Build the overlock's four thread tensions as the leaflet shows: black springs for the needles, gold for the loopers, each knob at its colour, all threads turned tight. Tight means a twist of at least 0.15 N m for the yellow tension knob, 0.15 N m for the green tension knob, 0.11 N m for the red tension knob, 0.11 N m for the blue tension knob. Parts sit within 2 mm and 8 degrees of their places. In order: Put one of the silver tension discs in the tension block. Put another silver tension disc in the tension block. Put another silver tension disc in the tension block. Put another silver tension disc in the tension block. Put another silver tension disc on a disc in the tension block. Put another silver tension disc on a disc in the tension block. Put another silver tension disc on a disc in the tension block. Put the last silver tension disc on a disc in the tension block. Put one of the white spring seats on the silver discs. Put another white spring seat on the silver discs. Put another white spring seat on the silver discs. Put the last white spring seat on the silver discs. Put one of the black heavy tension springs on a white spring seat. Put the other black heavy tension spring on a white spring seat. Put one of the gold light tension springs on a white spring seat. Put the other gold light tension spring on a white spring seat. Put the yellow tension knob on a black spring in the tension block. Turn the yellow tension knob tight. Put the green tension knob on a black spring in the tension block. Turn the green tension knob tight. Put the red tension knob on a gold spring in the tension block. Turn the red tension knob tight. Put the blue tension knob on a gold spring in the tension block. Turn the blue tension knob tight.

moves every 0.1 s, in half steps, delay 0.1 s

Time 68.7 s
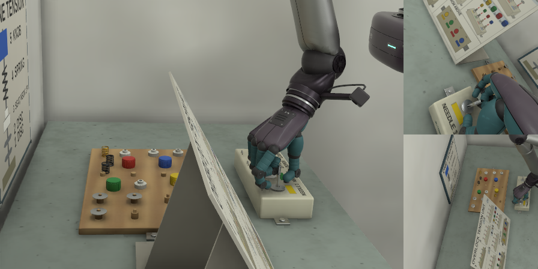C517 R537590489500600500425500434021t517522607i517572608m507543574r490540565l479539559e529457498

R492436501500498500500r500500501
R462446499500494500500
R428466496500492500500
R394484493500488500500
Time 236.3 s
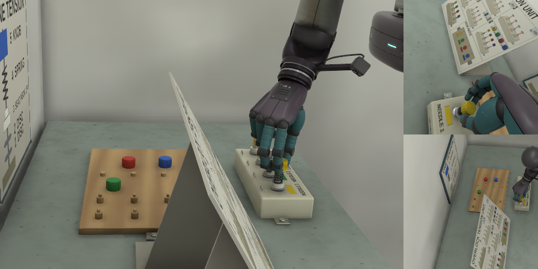C517 R537581488500600500462500407024t515526624i523566625m505565625r490543556l478542551e548461462

R501500506500364498500e504538476
R502498504500364498500m501501500r500500503l500500502
R502500504500364500500i501501500m501501500r500498506l501498505e528536458
R500500502500366500500t501500500r500499503l501497505
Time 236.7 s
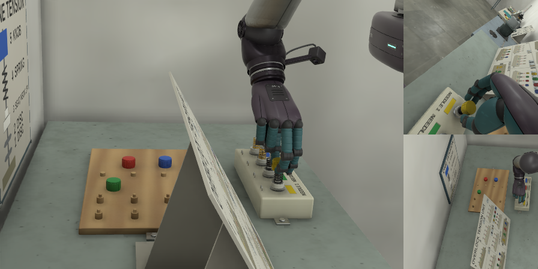C517 R538581488500600500544500410025t514526624i523566625m506566625r490543558l478542552e550467457

R500500502500366500500r500498505l501498504
R500498502502366500500m500501500r500499504l500500503e561526447
R500498502502366500500r500499504l500500502
R500498502502366500500l500500502
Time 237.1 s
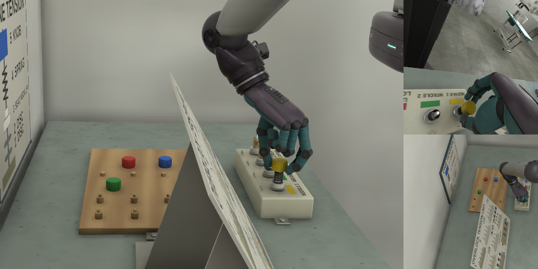C517 R538581489500600500592500462026t515526624i524567625m506567625r490541563l478539557e557470451

R502500500500366500500r500500502e595516446
R502500500500366500500r500500501
R502500500500366500500
R502498500502398500500
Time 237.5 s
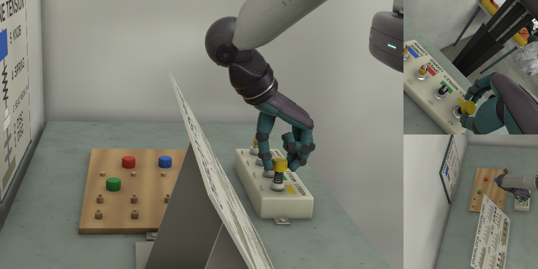C517 R538581489500600499590500543026t515526624i524567625m506567625r490540566l478539559e573473442

R502498500502444500500
hold
hold
hold
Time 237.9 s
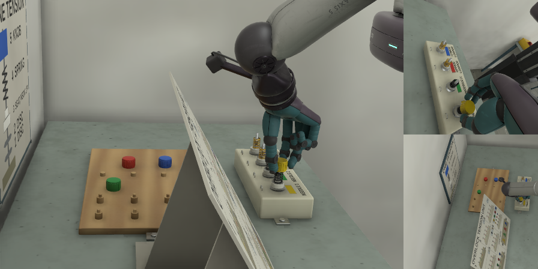C517 R538581489500600500562500578026t515526624i524567625m506567625r490540566l478539559e584473438

R502500502500508500500t500502500i500498500m500498500
R500500502500522500500t500505500i500495500m500496500
R500500502500560502500m500496500
R500500502500598502500t499500500i500495500m500496500
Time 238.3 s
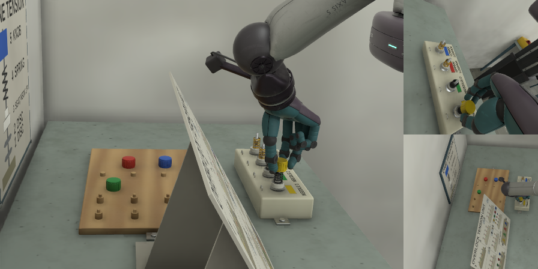C517 R537581489500600500569499573021t515528624i524564625m506565625r490540566l478539559e581473439

R502500502498624500500t500499500i500499500m500496500
R502500502498632500500t501506498i499497499m500499499e398498547
R500498502498634500500t503516496i499495498m500496498r500500498l501500498
R500498500498634500500t503523493i498490497m500491496r500500497
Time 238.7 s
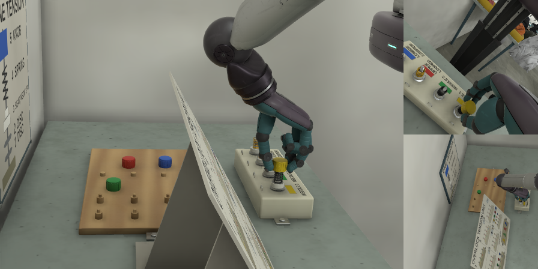C517 R537581489500600501598500518019t514528624i524562625m506563625r490540566l478539559e567473444

R502498500498636500500t503522493i498490497m500489496r500500497l501500497e429482552
R502498500498634500500i498489496m499489495r500500497
R502498500498634500500t502515496i499492498m499492497r500500497l501500498
R502498502498634502500r500500497l500500498e462468545
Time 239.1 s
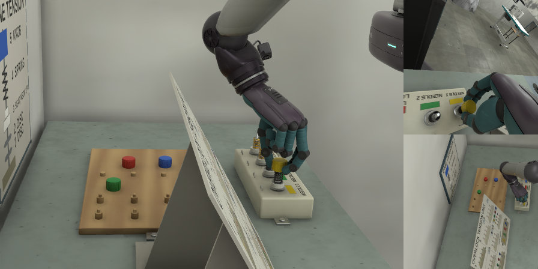C517 R537581489500600501572500431016t515531624i523561625m506563625r490540562l479539556e551469455

R502496502500634502500m500493497r500500497l500500498
R502498502500634502500t502518494i498492497m500492497l500500498e485466529
R500498502500634500500t502520493i498491496m500491496r500501497l500501498
R500498502498634502500t502522492i498490496m500490496e505466512
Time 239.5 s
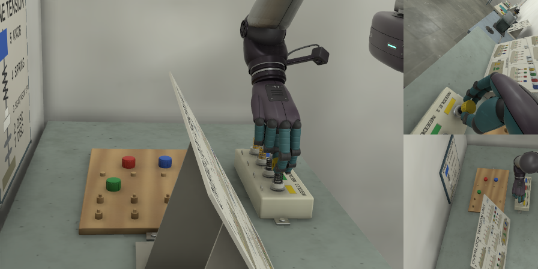C517 R537581489500600500497500400016t515530624i524561625m506562625r490540559l479540553e548463462

R500498502500632502500l500501499
R500496502500632502500r500501499l500501499e542464484
R500496502500630502500
R500496502500630502500e578458463
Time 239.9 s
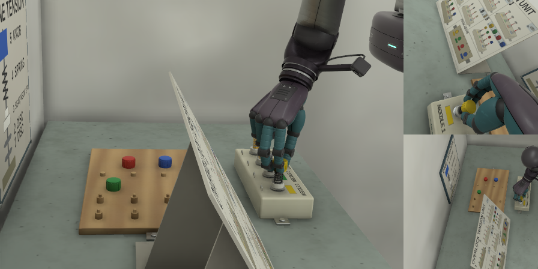C517 R537581488501600500424500435016t515531624i524561625m506562625r490541557l478541552e553456460

R500496504502626502500r499501499
R500496504502624502500
R502496502500594500500
R504496502500552500500
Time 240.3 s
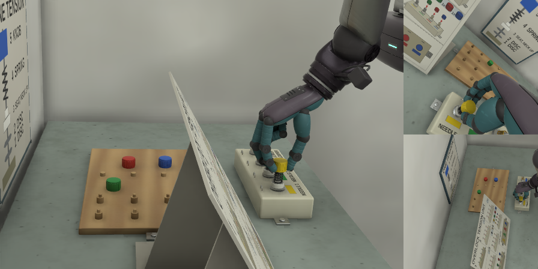C517 R537581489500600500400500506016t515530624i524561625m506562625r490542556l478541551e568449454

R502498502t501521493r500501500
Rt501515495i499493497m500492496
Rt501518494i499492497m500491496
hold
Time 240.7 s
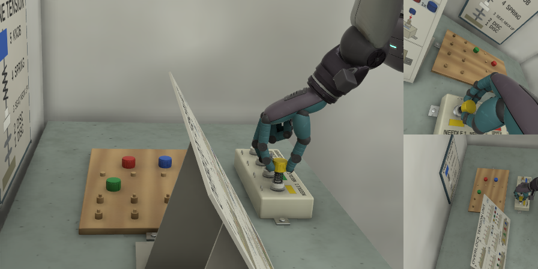C517 R537581488500600500402500520016t515531624i524561625m506563625r490543556l478541551e571449453

R500496502500494500500t500508498i499496499m499496498
R500496502500484500500t500499500i499500500m499500500e494502501
R500496504500454500500t500497500i499503500m500502500
R500498504500418502500t500497500i500504500m500504500
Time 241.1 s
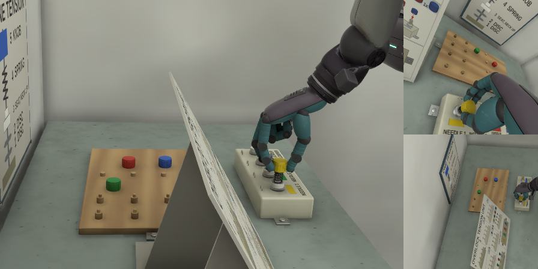C517 R537581489500600500401500515019t516529624i524562625m506564625r490543556l478541551e569449454

R500498502500392500500
R502500500498378500500m500502500e411542536
R504500498498372500500i500501500r500499501l500499501
R506500499498366500500r500499502e437542527
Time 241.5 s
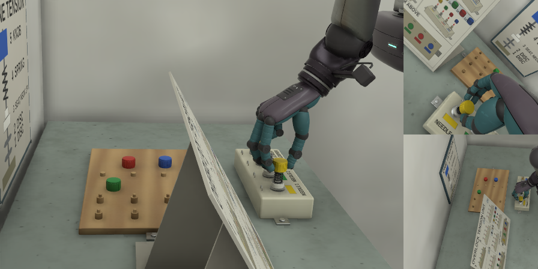C517 R537581489500600501408500461024t516527624i524566625m506567625r490543556l478541551e557454459

R506498501498364498500l500500502
R504498502498364498500e471536508
R502498504498364498500l501500501
R502498504500364498500r500500502l501499502e500540482
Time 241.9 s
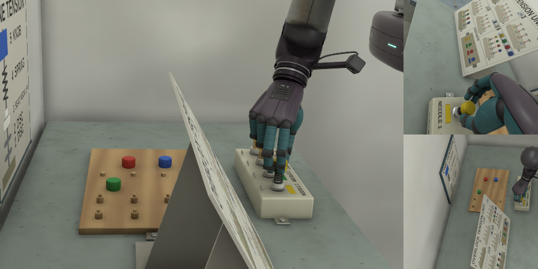C517 R537581488499600500475500403025t515526624i524566625m506567625r490542558l478541553e548462462

R502498504500362500500r500499505l501498503
R502498504500362500500e523538462
R502498504500364498500r500499503l500500502
R502498504500364498500i500501500r500500502l500500502
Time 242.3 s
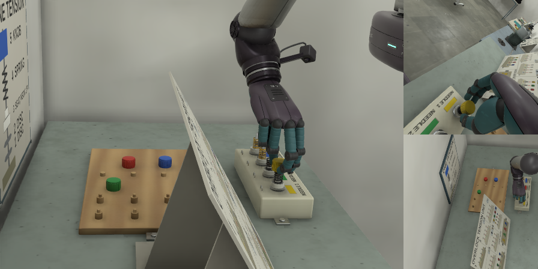C517 R537581489499600500556501417025t515526624i524566625m506567625r490541563l478539556e552468456

R502498502500364498500r500500502e555528449
R500500502500364500500r500500502l501500502
R500500500500364500500
R500500500500364500500r500499501e593516444
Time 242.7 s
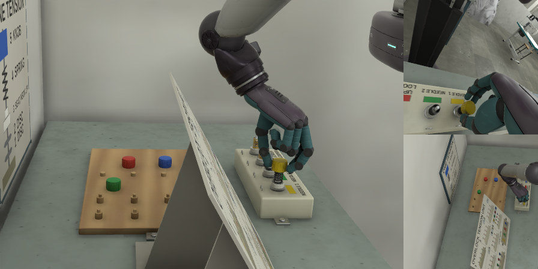C517 R538581489500600500597500475025t515526624i524567625m506567625r490541565l478539558e559471449

R500498500502364500500
R502498500502366500500
R502498500502386500500
R502498500500430500500
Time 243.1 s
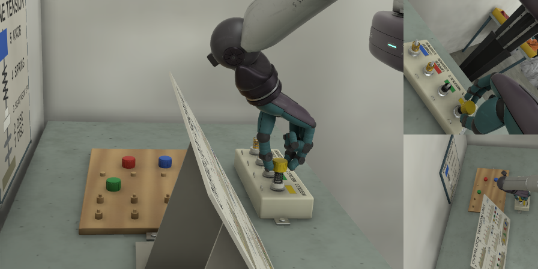C517 R537581489500600500578500563025t515526624i524567625m506567625r490540566l479539559e580472439

R500500500500470500500
R500500502500492500500
hold
hold
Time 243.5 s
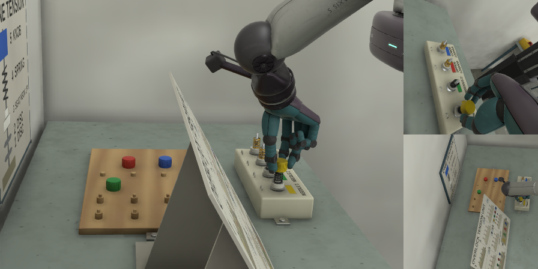C517 R537581489500600500562500578025t515526624i524567625m506567625r490540566l479539559e584472438

R504498502500508500500t500505500i500496500m500495500
R504498500500522500500
R502500502500560500500t500502500i500495500m500495500
R502500502500598500500t500499500i500495500m500496500e420508525
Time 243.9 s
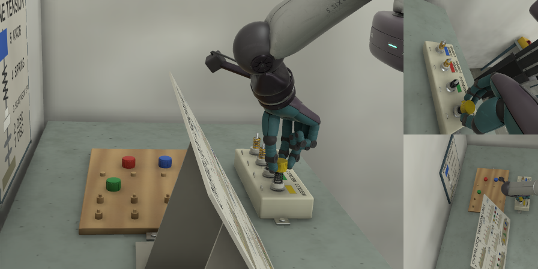C517 R537580488500600500568500573020t515528625i524564625m506563625r490540566l479539559e580472439

R500500504500624500500t500507498i499498499m500498499
R500500502500632500500t502516495i499496498m500494497r500501498l500500498
R500500500498634500500t503524492i498493497m499490495r500500497
R502498500498636500500i498492497m499488495r500500497l501500497e417484555
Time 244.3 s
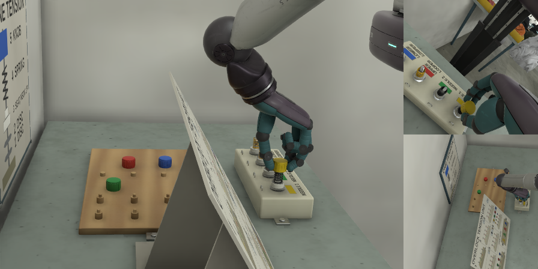C517 R537581489500600501600500508016t515530624i524562625m506563625r490540565l479539558e563472446

R502498502498636500500i498491497r500500497
R502498502498636500500r500500497l501501498
R502498502498634502500r500500497l500500498e452472548
R502498500500634502500m500490495r500500497l500500498
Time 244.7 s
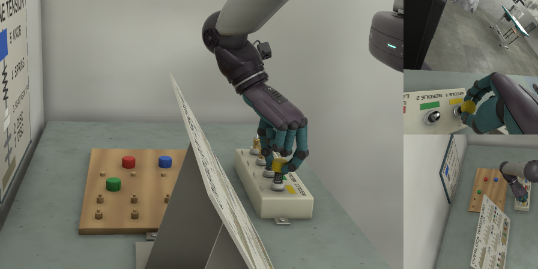C517 R537581489500600500572500431015t515531624i523562625m505562625r490540561l479540555e551468456

R502498500500634500500e477470534
R502498500498634500500r500501497l500501498
R502498502498632502500e494468522
R502498502500632502500
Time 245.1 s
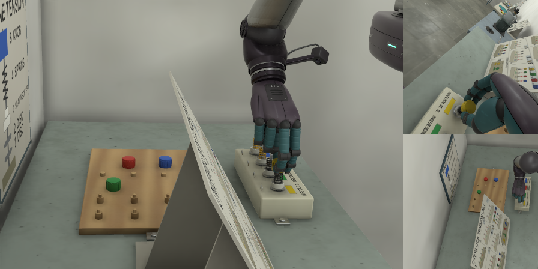C517 R537581489501600500497500400015t516531624i523561625m505561625r490541558l479540553e548462462

R502498502500632502500t501522492r500501499l500501499e522466496
R502498502500634500500
R500498502500632502500e559462469
R500498502502630502500r499501499
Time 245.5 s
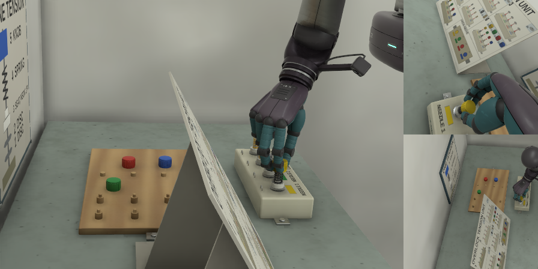C517 R537581488500600500424500435015t515531624i523561625m505561625r490542557l478541551e553456461

R500498502502626502500e596456456
R500498504502622500500
R502498502500592500500
R504498500500552500500
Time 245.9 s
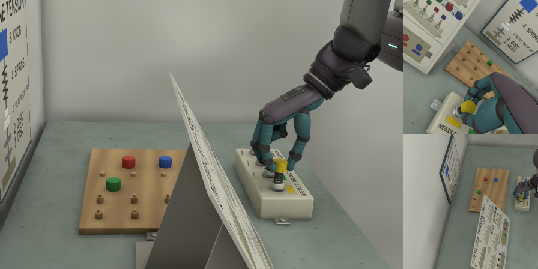C517 R537581489500600500400500506015t516531624i523561625m505561624r490542556l478541551e568449454

hold
hold
hold
R500498502500492500500t501519494i499492498m500491497r500501500
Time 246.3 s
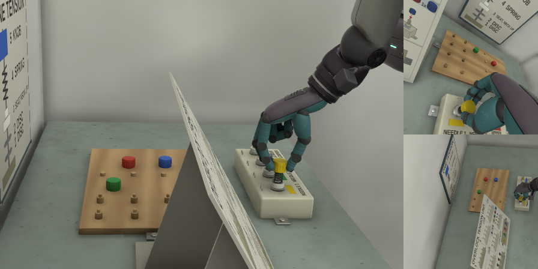C517 R537581488500600500402500520015t515531624i523562625m505562624r490542556l478541551e572449453

R500498502500478500500t500509498i499496499m500496499
R500498504500444500500t500499500i500501500m500501500r500499500e450516518
R500498504500410500500t500498500i500503500m500503500r500499500
R500500502500384500500t499498500i500503500
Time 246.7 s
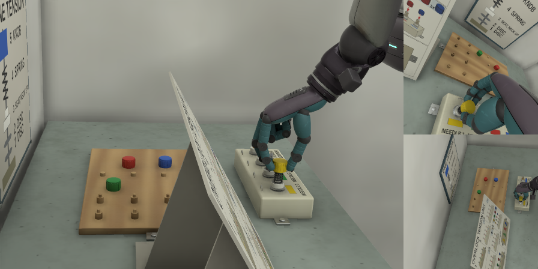C517 R537581489500600501400500507017t516530624i524562625m505562625r490542556l478541551e568449455

R502500500498374500500e410544538
R504500498496370498500t499500499m500501500
R506500501496366498500t499501499e439540527
R506498503498364498500
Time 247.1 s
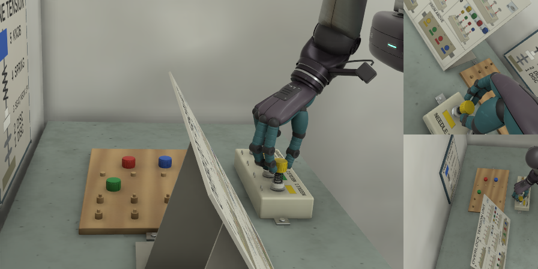C517 R537581488500600501428500431023t516527624i524565625m505565625r490542556l478541551e551458462

R504498504498364500500i500499500e476538500
R502498504498364500500
R502500504500364498500e504538476
R502498504500364498500r500500501l500500501
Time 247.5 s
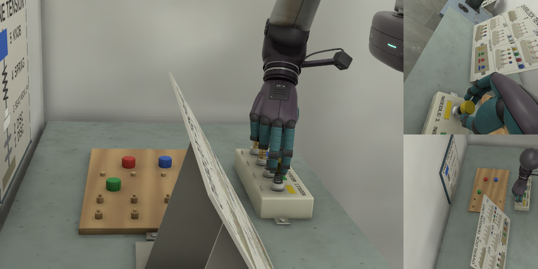C517 R537581488499600500502500400022t515527624i524565625m505565625r490542556l478541551e548464461

R502498502500362498500i500501500e528536458
R502498502500362498500t501500500
R502500502500364500500t500499500m500501500r500500502l501499502
R502500502500366500500i500501500m501501500r500498503l501498503e559530447
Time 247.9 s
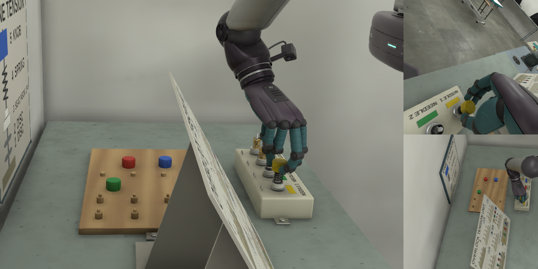C517 R537581488500600500576500435023t515527624i524565625m505565625r490542557l478541552e554469453

R502498502500364500500m501501500r500498503l501499503
R502498502502364500500r500499503l500499502
R500498502502364500500i500501500m500501500l500499503
R500500500502366500500r500500502
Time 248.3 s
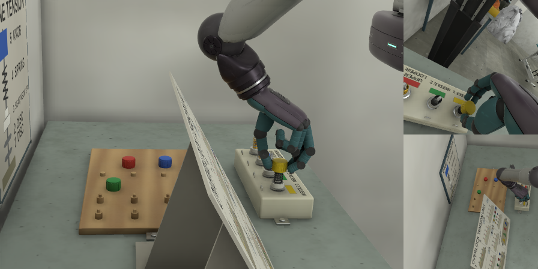C517 R537581489499600500599501513024t515527624i524566625m506566625r490540561l478539556e568472444

R500500500502366500500r500500502
R502498500502398500500r500500502l501500502e591504470
R502498500500442500500r500500502
Rr500500502
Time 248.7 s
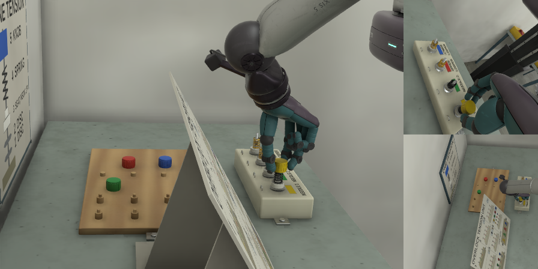C517 R537581489500600500566500575025t515527624i524567625m506567625r490540564l479539559e584472438

Rt500500501
hold
Rt500501500i500499500m500498500
R504498502502506500500t500505500i500496500m500496500
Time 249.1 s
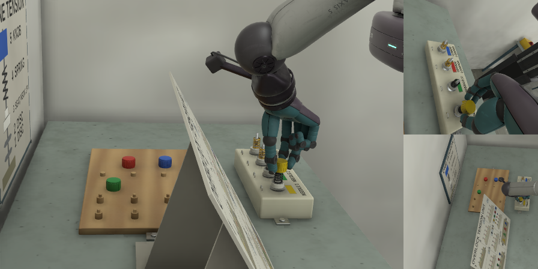C517 R537581488500600500562500578025t515527624i524567625m506566625r490540565l479539559e584472438

R502498502500514500500t500505500m500496500
R502500502500546500500t500502500i500496500m500496500
R502500502500588500500t500499500i500496500m500498500
R502500502500618500500t501507498i500499499m500498499
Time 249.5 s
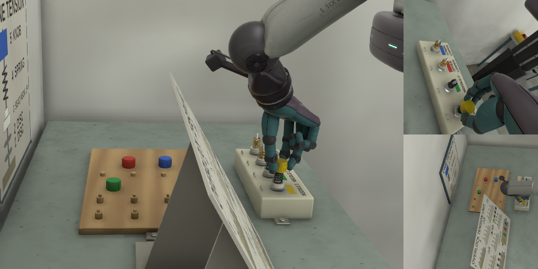C517 R538581488500600500575500567019t515528625i524563625m506563625r490540565l479539559e582473439

R500500502498632500500t502516496i499496499m500495498r500501498l500501498e398498545
R502500502498634500500t502519494i499494498m500494497r500500497l501500497
R502498502498634500500t503519494i498492498m500492497r500500497l501500497
R504498502498634500500t503520493i498491497m500491496r500500497l501500497e425484554
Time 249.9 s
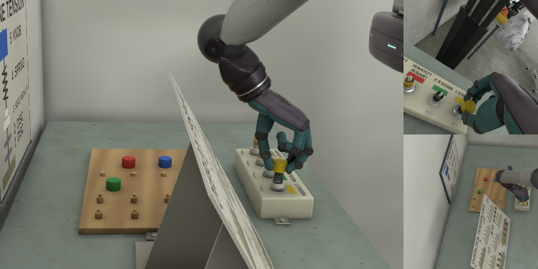C517 R537581489500600501598501482016t514531624i524562625m506562625r490540563l479539557e560472448

R504498502498634500500t503522493i498490497m500490496r500500497
R504498502498634500500r500500497l500500498
R504498502498634500500t503522492r500501497l500500498e458470547
R502498500500634502500l500500498
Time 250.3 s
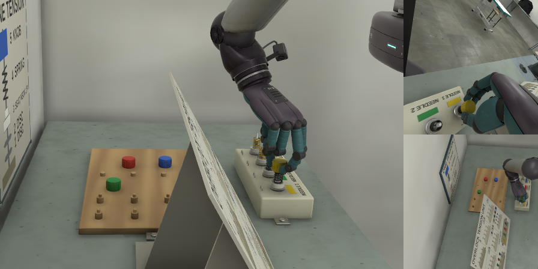C517 R537581489500600500562500421015t514531624i524562625m506562625r490540560l479539554e552469455

R502498500500634502500e483468531
R502498500500634502500r500501498l500501499
R502498500498634500500e501468516
R502498500500634500500
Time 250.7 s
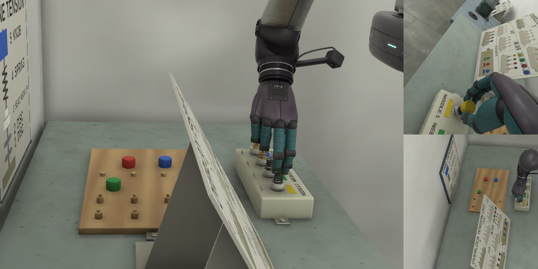C517 R537581489500600500483500401015t515531624i524562625m507562625r490541557l479540552e548463461

R502498500500634500500t503522492m499491496r499501499l500501499e535466489
R502498502502634502500
R502498502502632502500
R502498502502628502500e588456459
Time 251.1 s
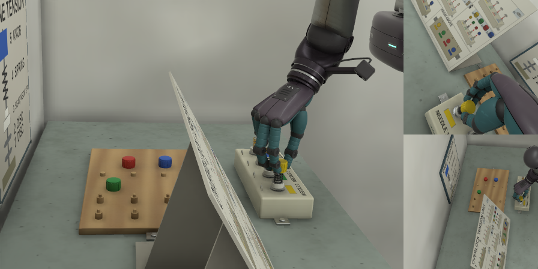C517 R537581489500600500416500446015t515531624i524561625m506561625r490542556l478541551e552457461

R502498504500624500500
R504498502500604500500
R504498500500566500500
hold
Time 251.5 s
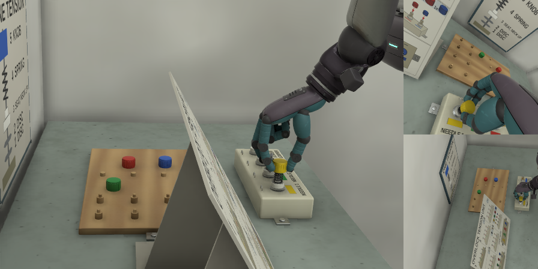C517 R537581489500600500401500514015t516531624i524561625m506561625r490542556l478541551e566450455

hold
hold
hold
R502500502500492500500t501512496i499495498m500495498
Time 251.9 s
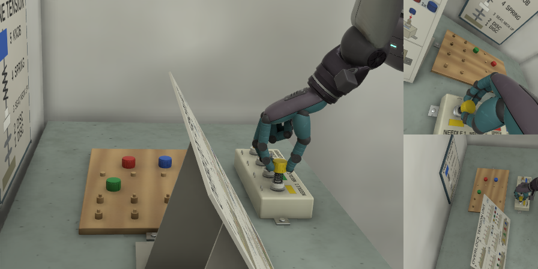C517 R537581489500600500402500520015t515531624i524562625m506561625r490542556l478541551e571449453

R502500502500478500500t500501500i500499500m500499500
R500498504500444500500t500498500i500502500m500502500e454516518
R500498502500410500500t500496500i500504500m500504500
R500500502500386500500
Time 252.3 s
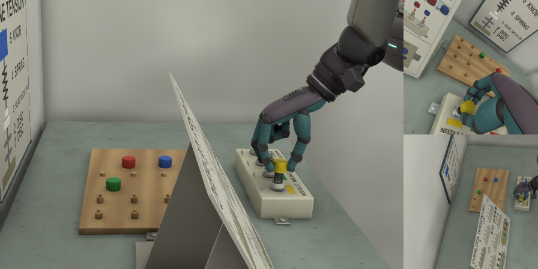C517 R537581489499600501400499499020t516528625i524563625m506563625r490542556l478541551e567450455

R504500502498376498500e412542539
R506500501498370498500
R506500501498368498500e442540525
R506500503498366500500r500500501l500500501
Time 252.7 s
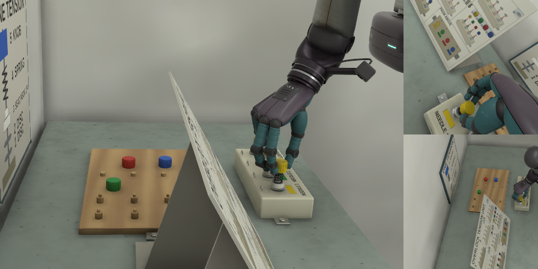C517 R537581488499600501435500424025t516526624i524566625m506566625r490542556l478541551e551458462

R504500504498364498500m500501500r500500503e474538502
R501498506498364498500t499501500l500500502
R501498506500364498500r500500502e506538476
R501498506500364500500r500500502
